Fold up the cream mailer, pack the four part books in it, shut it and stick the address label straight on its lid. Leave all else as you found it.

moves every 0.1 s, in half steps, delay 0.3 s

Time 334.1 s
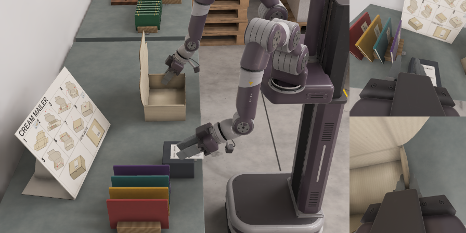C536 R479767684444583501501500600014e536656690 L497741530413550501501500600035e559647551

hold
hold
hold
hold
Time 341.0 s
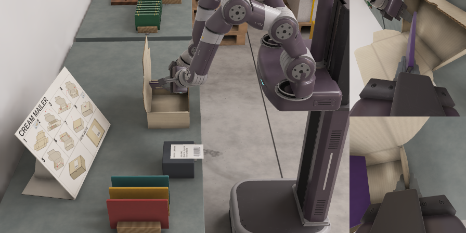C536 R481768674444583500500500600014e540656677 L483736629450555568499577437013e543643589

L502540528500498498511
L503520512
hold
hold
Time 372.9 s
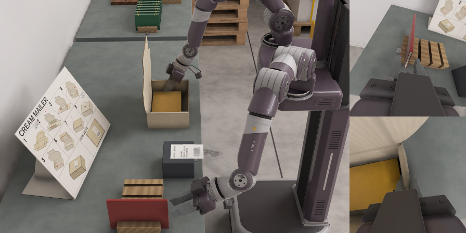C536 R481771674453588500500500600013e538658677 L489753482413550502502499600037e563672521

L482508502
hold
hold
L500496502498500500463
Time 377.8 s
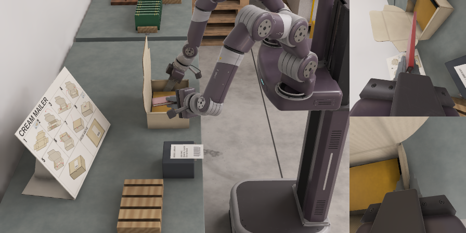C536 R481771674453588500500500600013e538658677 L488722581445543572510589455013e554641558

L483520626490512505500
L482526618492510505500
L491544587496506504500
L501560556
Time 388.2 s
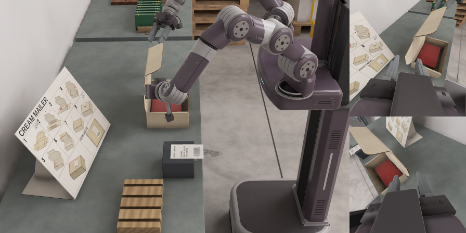C536 R469722696456559432416501555046e544646711 L470720593459549577591516538045e540644566

hold
hold
R506502496500502500500 L500504504500502500500
R507508489502504500500 L497510510
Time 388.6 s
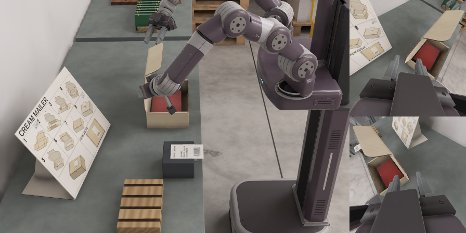C536 R467722693461558429412500548046e541649711 L467722595461559571587499549045e539643569

R498520474 L490520523500502502500
R485528463 L483528536
R480532458 L481532542
R485528463 L485528537
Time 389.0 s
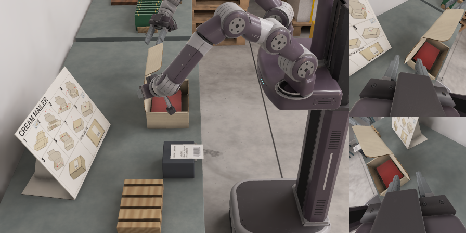C536 R468723692460559430413500550046e541648710 L467723596462559571588499548045e539644570

R502516472 L502516528500500500500
R517502485500502500496 L517502515500498500497
R531494489500512502500 L533494509500488500500
R539494491500524502493 L541496509500476500493
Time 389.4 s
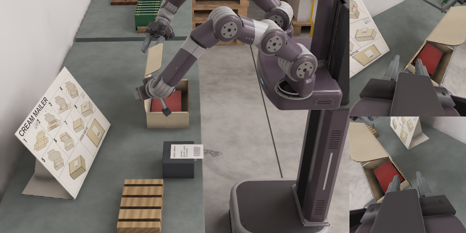C536 R464730684460559430413500550046e537652706 L463730604462559572588500547045e534649573

R537496489500536500500 L537496509500464500500
R529498483500546500493 L531498515500454500493
R524500478500554500500 L526498522500446500500
R522500474500558500493 L522498524500442500493
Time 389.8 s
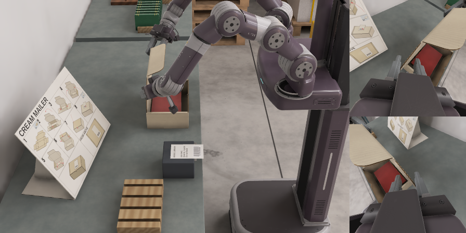C536 R469730682453559434418499558038e541647704 L468730606456559568584500555037e538644576

R518500474500562500500 L516500525500438500500
R512500475500564500493 L512502525498434500494
R506502477502562500500 L508502523498436500500e521494577
R504502482502558498495 L506500520500442500495e512498571
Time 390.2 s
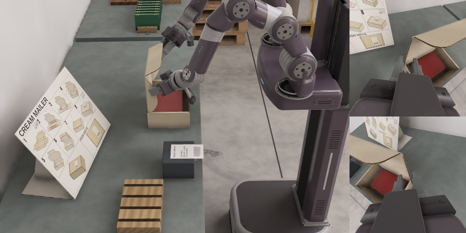C536 R474730678432558456446499584025e550639695 L473730610433558546557500582024e546636585

R507500487500544498500 L507498513500456500500e511500553
R511496491500530500486 L511496507500470498486e509498535
L508494503500486500500
R504494498500506502500
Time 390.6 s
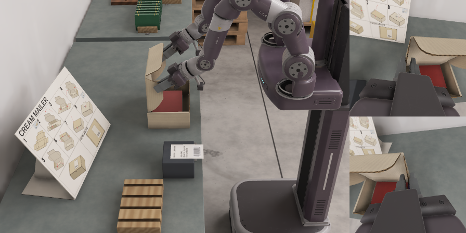C536 R476730674420559490488500599014e557637681 L475730614420558512515500599014e551635600

L500496502500500502500
R500494498500500500500
hold
R502494500 L502496500500500502500
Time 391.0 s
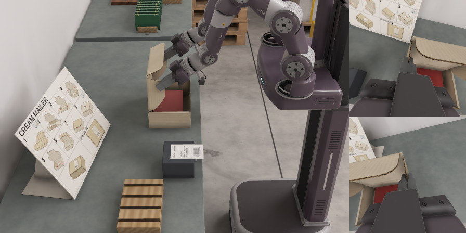C536 R477730672419559501502500600006e558637677 L477730615419559501502500600002e553634605

hold
hold
hold
hold
hold
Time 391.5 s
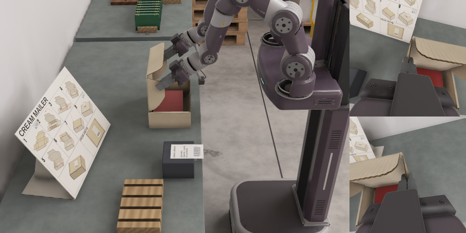C536 R477730672419559501502500600006e558636677 L477730615420560501501500600002e553634605

R502494498
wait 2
L502498502
hold
R506498499500500502500 L504500502
R518504498501498508500 L516504501501500510500
R532512497501496514500 L530512501499498516500
R542520498500496520500 L542522500500498520500
R548530500500498524500 L548532500500498522500
R546542500500500526500 L550542500500500522500
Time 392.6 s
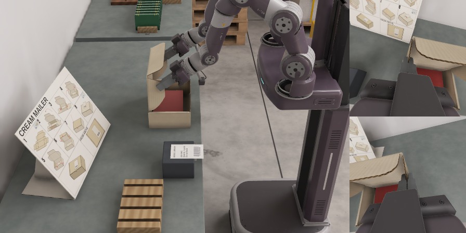C536 R478730672418557501501500600006e558637677 L477730615418557501501500600002e553635605

R542550500500500526500 L546552500498500522500
R536558501500500526500 L538558501498500522500
R530560501500500526500 L532562499498500522500
R524560502500500524500e460608483 L522560500498500520500e469608539
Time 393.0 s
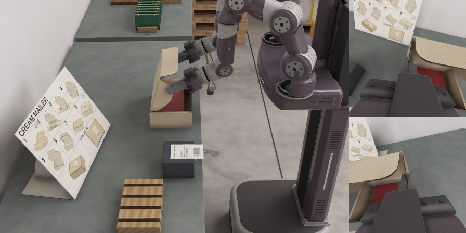C536 R487736672409541500500500600007e556646675 L487735615408540500500499600003e549645611

R518552500500500522500 L518554498498500518500
R510534499 L508536499
R504512500500500504500 L504516500498500502500
R502502500
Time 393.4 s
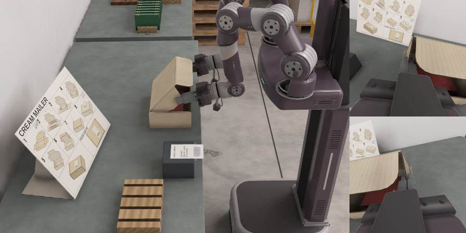C536 R494747672403523500500500600006e548666672 L494747615402522500500499600003e543667620

hold
hold
hold
R502500500500500500510
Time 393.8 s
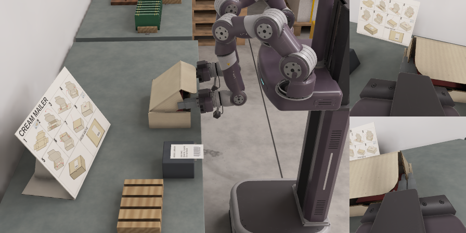C536 R495752672401517500500500600006e546674671 L495751615401516500500500600002e541675622

hold
hold
hold
R516494501
R542490500
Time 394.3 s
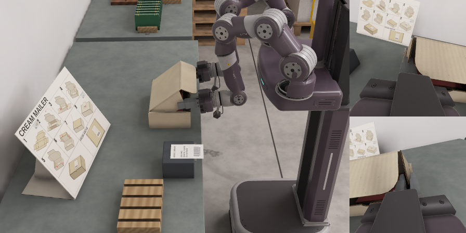C536 R495752672401517500500500600016e546674671 L495751615401516500500500600002e541675622

R549484512502488496516
R535472529501466490500
R520462542501452486523
R513450555501442488500 L500502500
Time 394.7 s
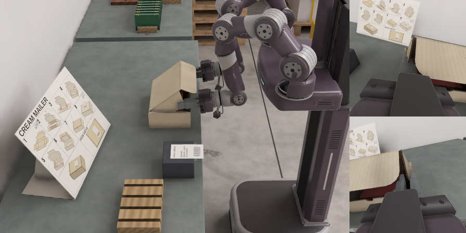C536 R501751672402518499499500600016e547674670 L495751615401516500500500600002e541675622

R509442563503438488500
R509442553509432489513
R502448522517424492500
R491452491522418496513
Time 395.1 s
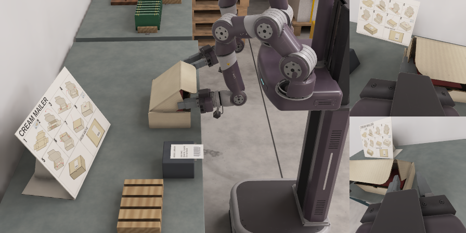C536 R504742683410527465464500593046e552661700 L495751615401516501500500600002e541675622

R483456463522416500500
R483464445520422504509
R488476435518430504500
R495488420514450503500
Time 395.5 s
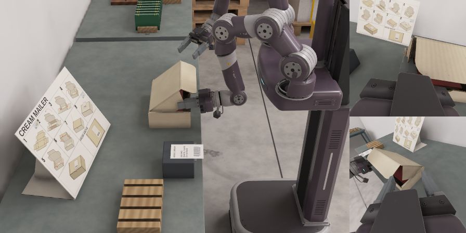C536 R504732686442538428421493561072e559647713 L495751615401516500500500600002e541675622

R500496402506476501500
R503504391500494502497
R503512389
R502520409500502500494
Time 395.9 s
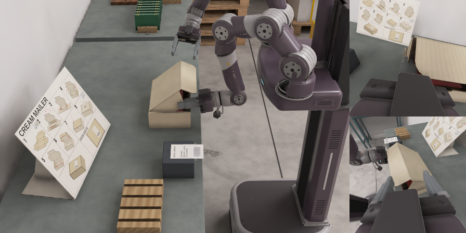C536 R501728670476547415403486520081e551645706 L495751615401516500500500600002e541675622

R503530438
R503528466 L500502500500498496514
R503514488
L500502500500500498500
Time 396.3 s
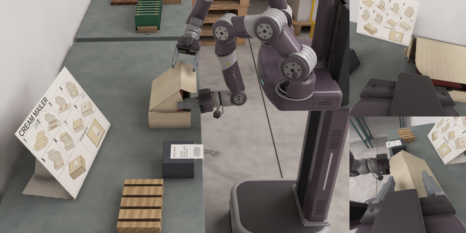C536 R501731649477547415403486518075e549644694 L495751615401516501501500600002e541675622

L502498498
L516496497
L540492499
R500502498503496510494 L547490484500500500504
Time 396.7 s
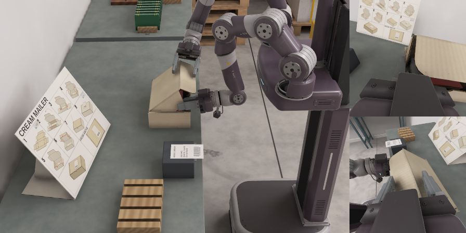C536 R501734646477547415403486519075e547647691 L495751616402517500500500600016e541674622

R500510498506488526500 L530490455
R498516498509480537488 L512486425504500500503
R494520499512478541500 L504472405512502499500
R496518496511478539491e494512501 L503466399518502496503e483460331
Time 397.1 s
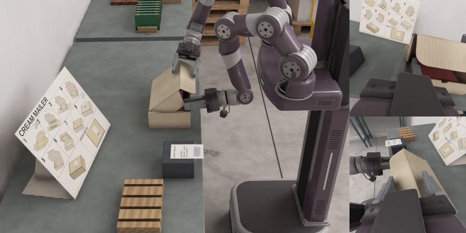C536 R501734646476547415403481517069e547647691 L502750613402518500500500600020e544674624

R498512498511480537500e494506499 L503470399522504496500e513458318
R498510498509484533496 L506482403538508493500
R498512500507486530500 L508494407561512489500
R500512500506490522500 L510498427559512489500
